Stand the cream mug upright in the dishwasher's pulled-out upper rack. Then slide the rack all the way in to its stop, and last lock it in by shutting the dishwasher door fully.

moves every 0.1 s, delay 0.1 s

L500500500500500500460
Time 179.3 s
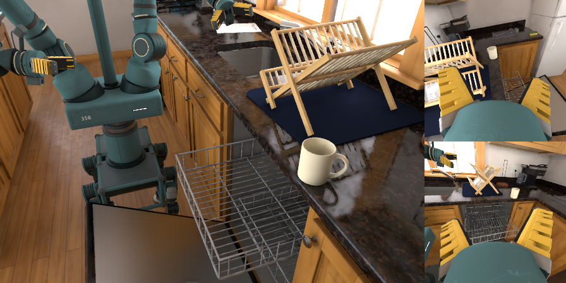C534 R404576455600508503505475403087e329518513 L521564527527519406407529479087e439513600

L499502494501500501460
L498505484502501503460
L496510471503501504500
L496513460504501506463
L496515453505501507500
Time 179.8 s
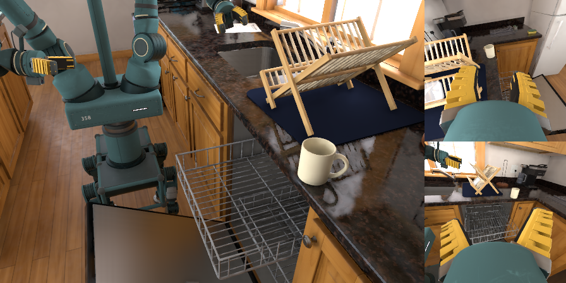C534 R404576455600508503505475403087e329518513 L520566518525523406405526481049e442513598

L499515449506500507500
L503514449506499506500
L506514448506498505500
L509514450506497505500
L511514449506496505500
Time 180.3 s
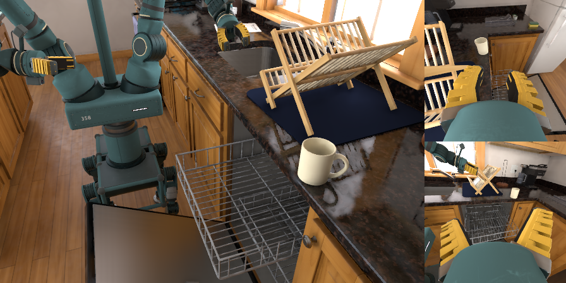C534 R404576456600508503505475403087e329518513 L521574491522536410403517483042e458513589

L514513451506494505500
L517513451505493504500
L520512451505492504500
L523512452505490504500
L523511455504490503500
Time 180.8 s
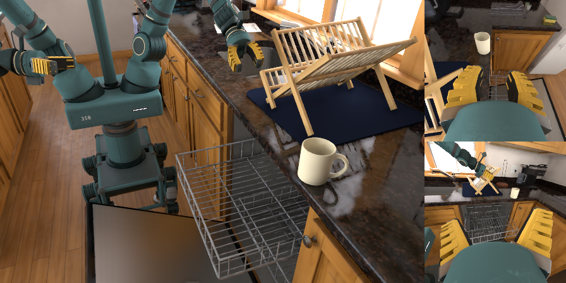C534 R404576456600508503505475403087e329518513 L530581465529547417404510473042e477518573

L521510461503490502500e512512458
L521509465503490502500e503510456
L523509462503489502500e503514452
L530510459503487502500e505520450
L533512457502484503500e505526447
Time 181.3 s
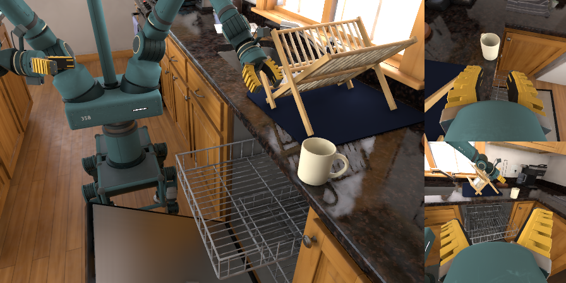C534 R404576456600508503505475403087e329518513 L541588444541554426410508456042e485526551

L533512458501483503500
L532512461500483502500
L532512465499484502500
L530510470498485502500
L526509475497486501500
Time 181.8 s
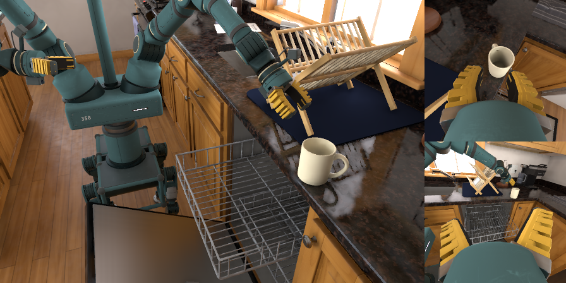C534 R404576455600508503505475403087e329518513 L558595423556558441426503433042e489543525

L520507481498489500500
L514505487498492500500
L509501495
L504500499
L501499500
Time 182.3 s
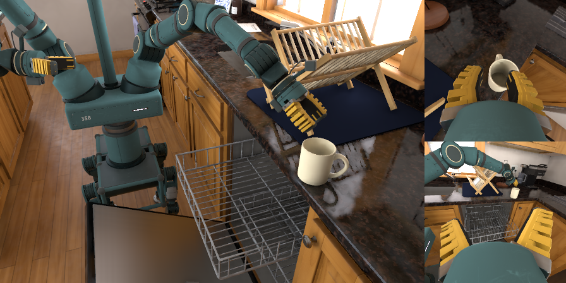C534 R404576455600508503505475403087e329518513 L565598416563558448437500423042e490558513

hold
hold
hold
L506506497
L511513494499501499500
L514517492
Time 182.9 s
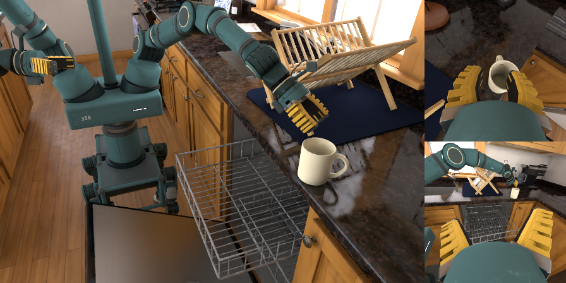C534 R403576456600508503505475403087e329518513 L567599415563557448437500423042e491559512

L513515493
L509514493
L508512494
L507512494
L507512494
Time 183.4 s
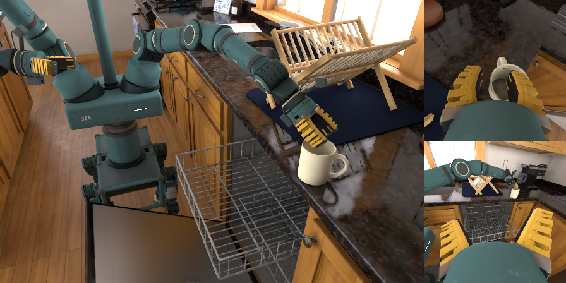C534 R404576455600508503505475403087e329518513 L572607411563556447436500423042e494572508

L506511494500501499500
L505509495
L503506498500500500500
hold
hold
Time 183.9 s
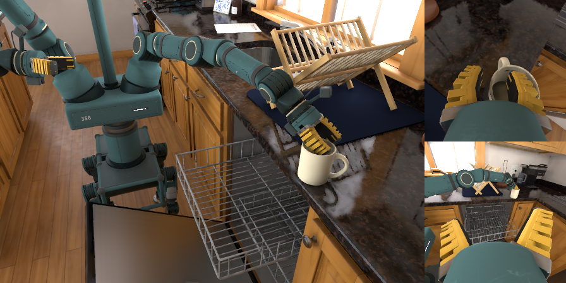C534 R404576455600508503505475403087e329518513 L575611409563556447436500424042e495585504

hold
L500500499500500500460
L501500499500500500460
L500500500500500500460
hold
L500499500500500500461
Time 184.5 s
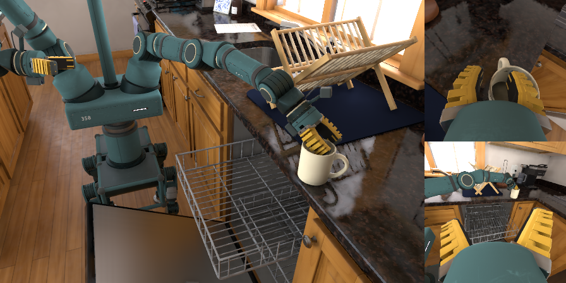C534 R404576455600508503505475403087e329519513 L575612409563556447436500424039e495586504

hold
hold
hold
L500499501
L499494503
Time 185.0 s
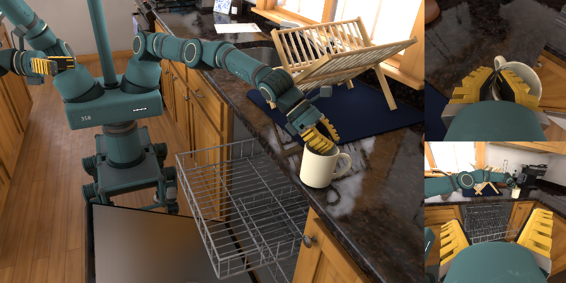C534 R404576456600508503505475403087e329518513 L575611409563556447436500424003e494586503

L499490504
L499487505
L498490504
L499494502499500500500
hold
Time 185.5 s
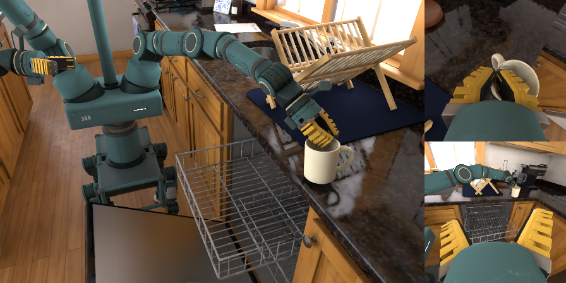C534 R404576455600508503505475403087e329518513 L574607411563556447436501424002e495578506

L500499500
hold
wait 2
L500498499
hold
hold
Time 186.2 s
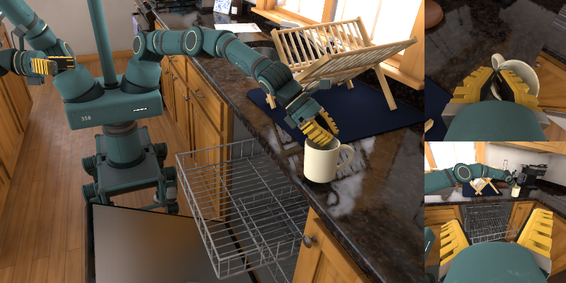C534 R404576455600508503505475403087e329518513 L574607411563556447436500424002e495578506

hold
L490496502500503500500
L480493504500505501500
L470491506501507502500
L464493507502509502500e490456517
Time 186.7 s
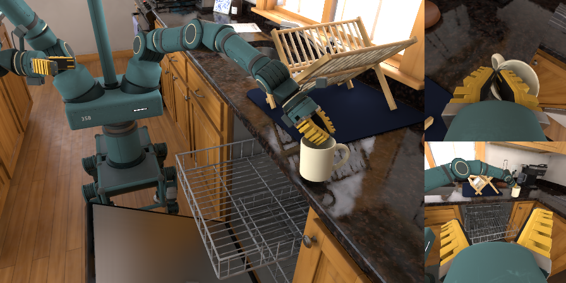C534 R404576455600508503505475403087e329518513 L571606411561556445433500426002e495570509

L458497509502511502500
L453499509502513502500
L452501509502513502500
L452503509502513502500
L454509510503514503500
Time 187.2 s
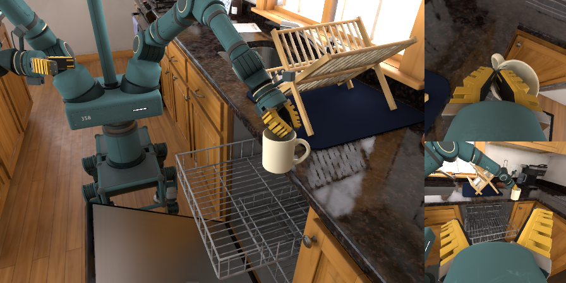C534 R404576456600508503505475403087e329518513 L548604416547560436419500441002e489549519

L457516511503515503500
L464528512502512502500
L473537511501507501500
L481544510501505501500
L490546511501504501500
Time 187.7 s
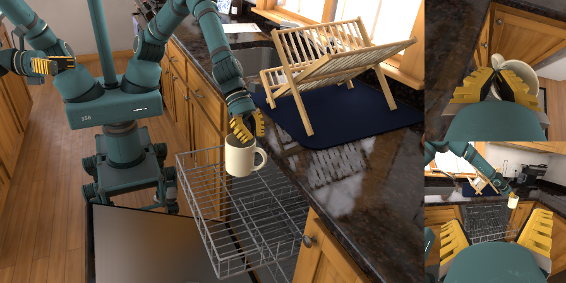C534 R404576456600508503505475403087e329518513 L528616422531564430409500460002e485541523

L495548512501503501500e484514474
L496547510500503500500e489518475
L496548508500502500500
L497548507500502500500
L498548505
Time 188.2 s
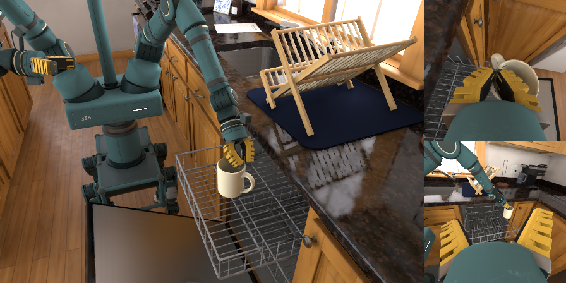C534 R404576455600508503505475403087e329518513 L524641427526565428406499465002e477549509

L499548504
L499549502500499501500
L500549502
L500547501
L499547501
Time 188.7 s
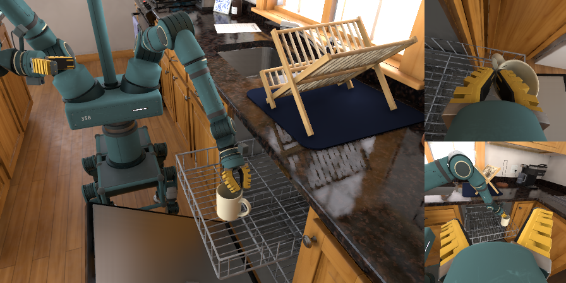C534 R404576455600508503505475403087e329518513 L524667428526565428406499465002e475567497

L499543501500499500500
L499537501
L500526501
L500517501
L499508500
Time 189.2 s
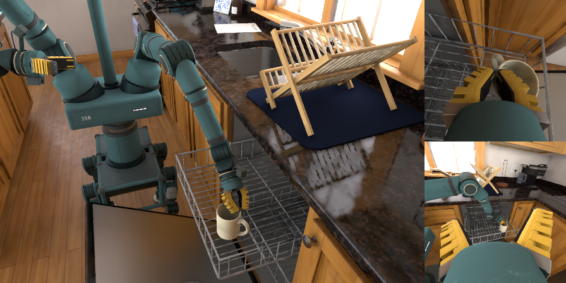C534 R404576455600508503505475403087e329518513 L524689429526565429407499465002e476586492

hold
hold
L500499501
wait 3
L500499501
hold
hold
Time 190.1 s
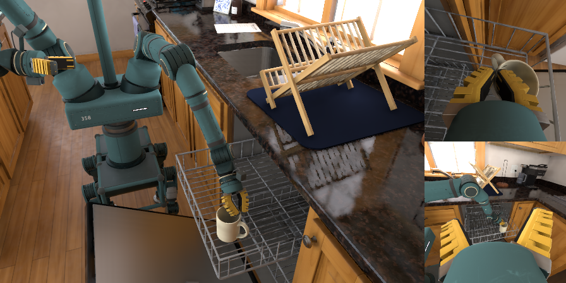C534 R404576455600508503505475403087e329518513 L524691429526565429407499465002e476588492

hold
L500501500
L500503500
L500504500
L500503500
L500503501
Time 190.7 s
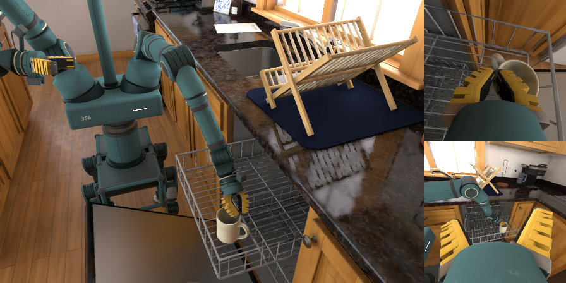C534 R404576455600508503505475403087e329518513 L524693429526565429407499465002e476589491

L500504501
L499504500
L499504500
L499505500
L500499500
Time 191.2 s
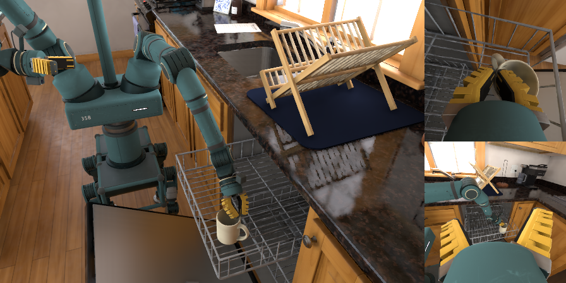C534 R404576456600508503505475403087e329518513 L524694429526565428406499465002e476591491

hold
hold
hold
hold
hold
R504510501501501501460 L500501500500500500530
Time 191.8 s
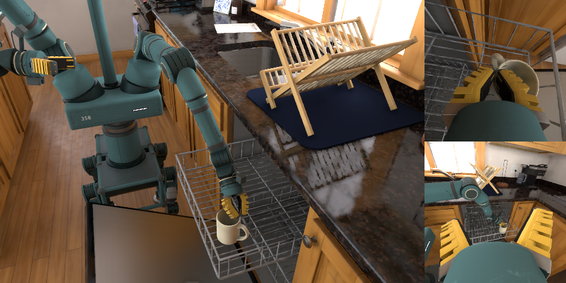C534 R404576455600508503505475403087e329518513 L524694429526565429407499465002e476590491

R509522501501501502460
R514534501502502503460
R517542501503503504500
R519547502504503505460
R520549502504503505460 L500499501
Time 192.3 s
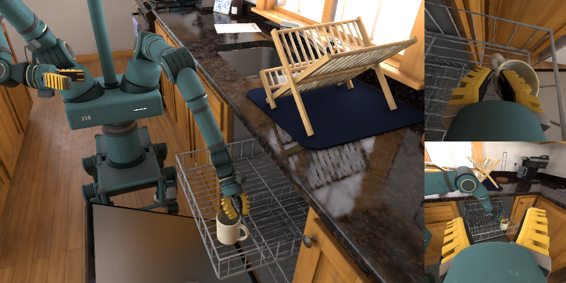C534 R409589456599512501503478403069e332521505 L524694429526565429406499465024e476590491

R520550501503504505460 L497492506
R520550502503504505460 L494483512
R519550502504504505460 L492475517
R520550502504503505467 L491470519500500500513
R520551502503503506500 L492466517
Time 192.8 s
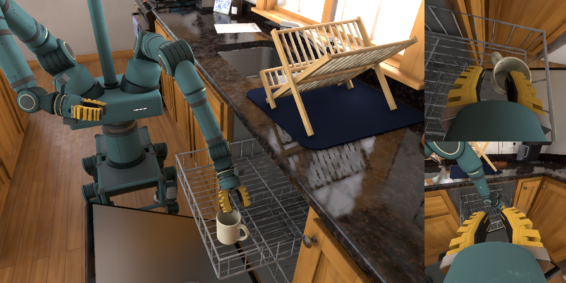C534 R420615457598520496499484401009e342531486 L521688433526565429406499465038e474583492

R520550502503504506500 L492461513
R520550502504504505500 L494455509500500499500
R520550502504504505500 L495449507499500499500
R519549501503504505500 L495447505
R519548502503503505500e531535481 L495448505499500500508
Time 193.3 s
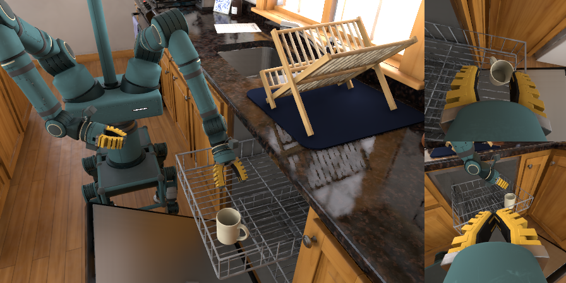C534 R431643458595530492494491401000e356549469 L518666440527564428407500464052e471561498

R520550502504503505500 L495446505499500499500
R520549502503504505500 L495448506499500499500
R519549502503504505500 L495447506498500499500
R520549502504503505500 L495447507496500499500
R519546502504503505500 L496447507495500498500
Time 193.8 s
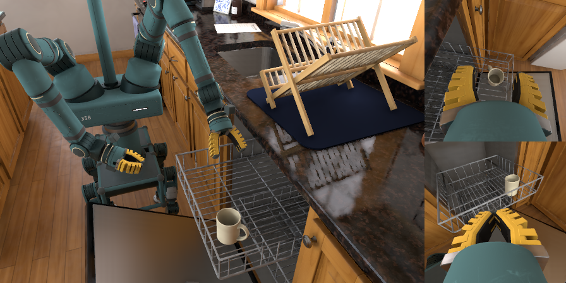C534 R441669459592538488489496401000e372570461 L515638443528562427407500464061e467538514

R516541501503503505500 L495447506496500498500
R512531501502503504500 L495447506496500498500
R508519501 L496449506495500498500
R504509501 L496452506495500499500
L496457506496500499500
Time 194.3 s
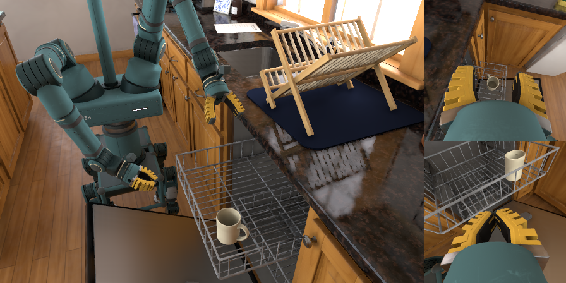C534 R449688460588545486485500401000e382585459 L512609447530554422407500464061e463523534

L497467504497500499500
L499478502498500499500
L500490501
L500497500
hold
